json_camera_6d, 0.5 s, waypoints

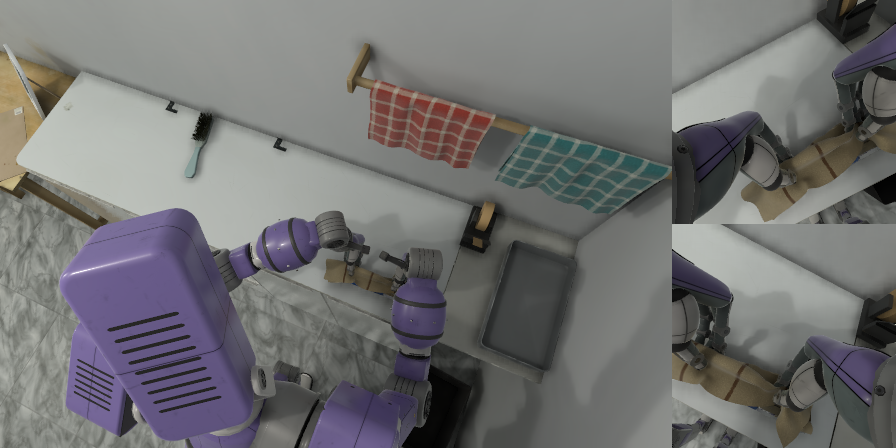R 158 155 1129, -29 69 66, 38 -55 74, 0, tips 14 34 125, 21 48 125, 4 49 125, -12 47 122. L 49 115 1152, 2 80 60, -38 56 -74, 11, tips 15 -29 125, 22 -53 126, 4 -56 124, -12 -54 121. Base. Camera 1965, -8 -36 -93
{"right": {"position": [0.158, 0.155, 1.129], "rotation": [-0.878, -0.468, 0.103, 0.381, -0.551, 0.743], "gripper": 0.000, "thumb": [0.014, 0.034, 0.125], "index": [0.021, 0.048, 0.125], "middle": [0.004, 0.049, 0.125], "ring": [-0.012, 0.047, 0.122]}, "left": {"position": [0.049, 0.115, 1.152], "rotation": [0.924, 0.214, -0.318, -0.382, 0.557, -0.738], "gripper": 0.011, "thumb": [0.015, -0.029, 0.125], "index": [0.022, -0.053, 0.126], "middle": [0.004, -0.056, 0.124], "ring": [-0.012, -0.054, 0.121]}, "base": [0.000, 0.000, 0.000]}

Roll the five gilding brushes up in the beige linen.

{"right": {"position": [0.161, 0.158, 1.142], "rotation": [-0.866, -0.485, 0.126, 0.346, -0.397, 0.850], "gripper": 0.000, "thumb": [0.016, 0.049, 0.120], "index": [0.020, 0.040, 0.122], "middle": [0.004, 0.046, 0.124], "ring": [-0.012, 0.047, 0.122]}, "left": {"position": [0.052, 0.116, 1.165], "rotation": [0.933, 0.201, -0.298, -0.356, 0.394, -0.847], "gripper": 0.000, "thumb": [0.016, -0.046, 0.121], "index": [0.020, -0.042, 0.123], "middle": [0.004, -0.057, 0.124], "ring": [-0.013, -0.054, 0.121]}, "base": [0.000, 0.000, 0.000]}
